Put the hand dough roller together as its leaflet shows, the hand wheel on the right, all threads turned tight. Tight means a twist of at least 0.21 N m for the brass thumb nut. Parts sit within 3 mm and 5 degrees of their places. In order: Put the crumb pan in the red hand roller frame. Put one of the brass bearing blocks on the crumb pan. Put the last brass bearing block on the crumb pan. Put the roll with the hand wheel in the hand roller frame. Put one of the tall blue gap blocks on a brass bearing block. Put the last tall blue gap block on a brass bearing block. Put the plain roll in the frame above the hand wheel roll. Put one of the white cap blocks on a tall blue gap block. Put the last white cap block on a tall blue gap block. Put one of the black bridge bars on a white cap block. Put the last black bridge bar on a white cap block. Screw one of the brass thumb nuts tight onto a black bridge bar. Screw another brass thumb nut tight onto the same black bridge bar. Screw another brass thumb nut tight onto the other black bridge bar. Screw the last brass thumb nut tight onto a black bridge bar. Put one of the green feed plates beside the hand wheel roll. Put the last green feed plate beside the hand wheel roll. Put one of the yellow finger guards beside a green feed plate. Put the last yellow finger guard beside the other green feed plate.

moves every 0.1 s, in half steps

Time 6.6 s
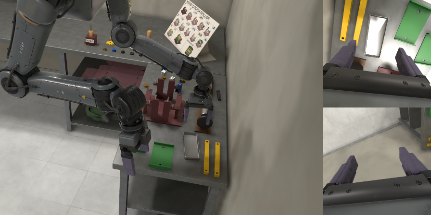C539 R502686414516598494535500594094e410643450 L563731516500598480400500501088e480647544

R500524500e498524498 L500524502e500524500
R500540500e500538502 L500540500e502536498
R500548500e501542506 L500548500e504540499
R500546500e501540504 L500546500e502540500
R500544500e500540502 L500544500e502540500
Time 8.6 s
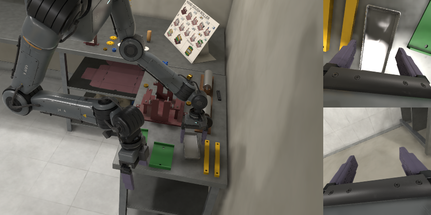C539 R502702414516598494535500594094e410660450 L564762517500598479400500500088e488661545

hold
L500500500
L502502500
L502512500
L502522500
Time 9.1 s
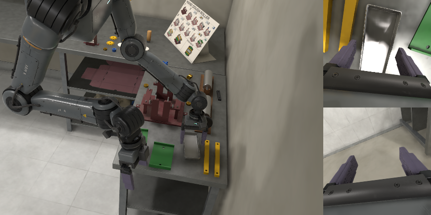C539 R502702414516598494535500594094e410660450 L564764517500598479400500500088e489661545

L500526500
L502522500
L500514500
hold
hold
L500500500500500500476
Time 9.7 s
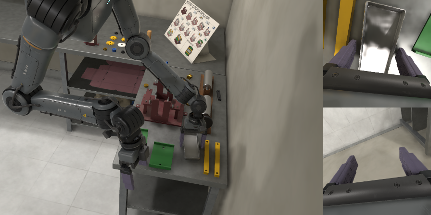C539 R502702414516598494535500594094e410660450 L564768517500598479400500500088e494659545

hold
hold
hold
hold
hold
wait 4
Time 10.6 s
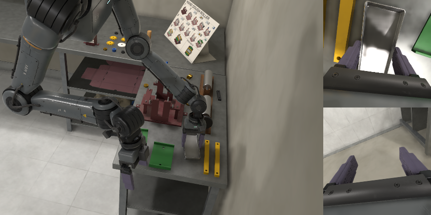C539 R502702414516598494535500594094e410660450 L564768516500598479400500500069e494659545

Le502502511
Le506502522
Le510502529
Le514500529
Le519498528
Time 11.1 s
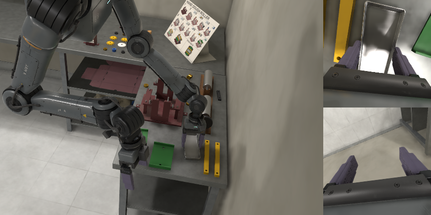C539 R502702414516598494535500594094e410660450 L564768516500598479400500500070e496659551

Le521494527
Le526490524
Le529488520
L500498502e525488517
L500482502e504500521
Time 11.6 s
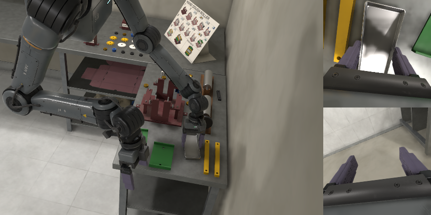C539 R502702414516598494535500594094e410660450 L564768516500598479400500500070e502657557

L500462502500504500500e480512529
L492438509500516502500e468520538
L488418520500532502500e469516543
L480408537500552500500e481508541
R500500500 L475410544500564500500e497500534
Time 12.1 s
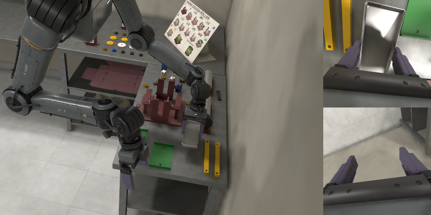C539 R502702414516598494535500594094e410660450 L561753519496598479402500518069e495661567

L480438537500552500500
L489468522500532502500
L493482513500522502500
L494484511500518500500
L493484513500518500500
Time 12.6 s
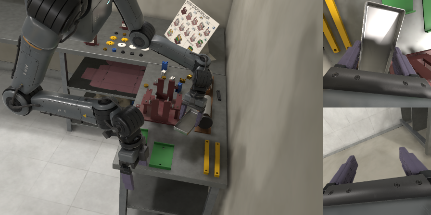C539 R502702414516598494535500594094e410660450 L557740527489598482415500552069e497660571

L493484513500518502500
L496484511500518500500e514490511
L494484511500518500500e520486522
L496482509500518500500e532480535
L500480508500518500500e549462559
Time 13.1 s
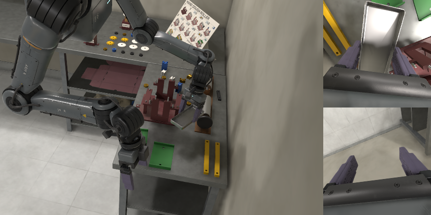C539 R502703414516598494535500594094e410660450 L555735530486598485426500568069e501657576

L490476520500528500500e557448573
L480470537500544502500e556436575
L475464542500554502500e553432568
L475458544500560502500e549430559
L468452555500578502500e547422559
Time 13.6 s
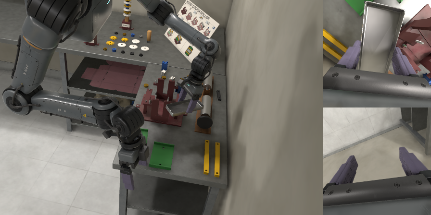C539 R502702414516598494535500594094e410660450 L550727539481598492461500592069e515640595

L464446566500594502500e545412558
L465448572500602502500e540406553
L465454572500604502500e535402546
L465462572500604500500e529404539
L468470567500596500500e522410531
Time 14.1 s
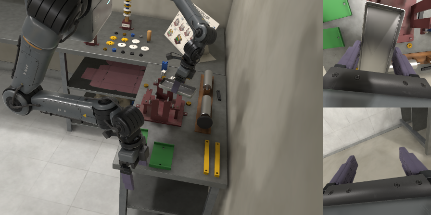C539 R502702414516598494535500594094e410660450 L540714558483598511552500585069e525615609

L479482541500558502500e513444517
L493494513
hold
L500500498502500500500
L500500500
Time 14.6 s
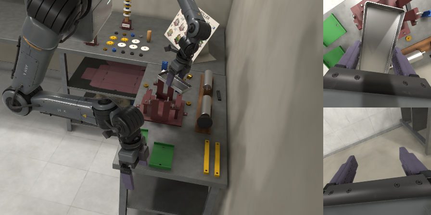C539 R502702414516598494535500594094e410661450 L538712563485598516572500569069e527608611

hold
hold
Le489516506
Le480528510
Le478532510
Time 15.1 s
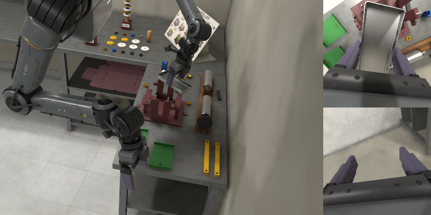C539 R502702414516598494534500594094e410660450 L538712563485598516572500569069e525610612

Le476538507
Le472544508
L498500502500500500500
L502498500
hold
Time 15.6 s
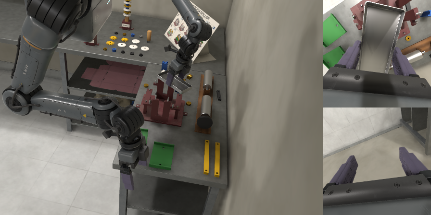C539 R502702414516598494535500594094e410660450 L538712563485598516572500569069e521616613

hold
hold
L496502507500512500500e501492504
L492506517500526500500e504480509
L488510526500540500500e505468513
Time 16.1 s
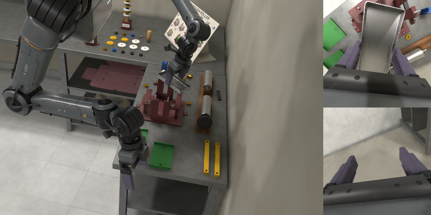C539 R502702414516598494535500594094e410660450 L537713565487598517579500562069e522614614

L483514535500552500500e505462515
L479518543498560500500e494470521
L479520543498564500500
L479524543500564500500
L479532541500562500500
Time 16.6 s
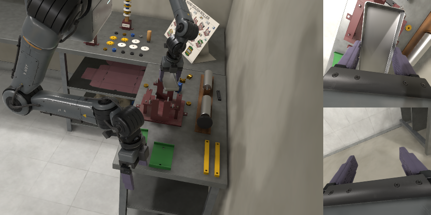C539 R502702414516598494535500594094e410660450 L532718576498598521600500510069e519608620

L486544530500546500500
L492552517500528500500
L497550505
L498540502
L500522500
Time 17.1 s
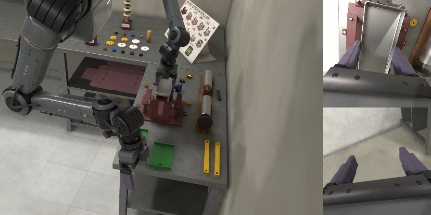C539 R502702414516598494535500594094e410660450 L529731581503598521599500486069e516613621

hold
hold
hold
hold
L500506500
L498512500502500500500
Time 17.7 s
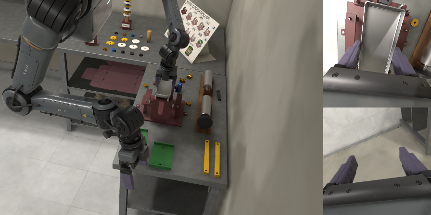C539 R502702414516598494535500594094e410660450 L529732581503598521599500486069e516614621

L498514500
L498514498
L500516500
L498522500
L498534500
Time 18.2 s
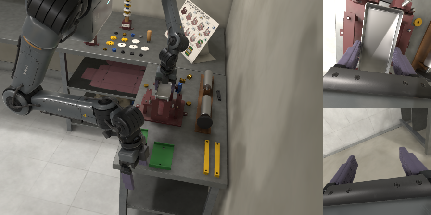C539 R502702414516598494535500594094e410660450 L529738580503598521599500486070e516616619

L500544500
L500548500
L500548500
L498548500
L500548500
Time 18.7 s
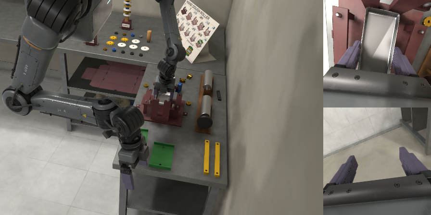C539 R502702414516598494535500594094e410660450 L529751580503598522599500486070e516624613

L500548500
L500546500
L500542500
L500538500
L500526500
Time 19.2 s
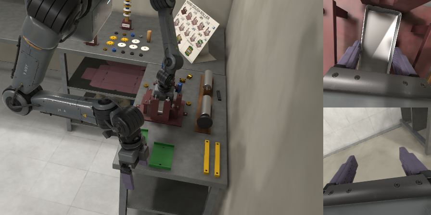C539 R502702414516598494535500594094e410660450 L529762581503597522599500486070e516631607

L498520498
L498514498
L498510498
L498506498
hold
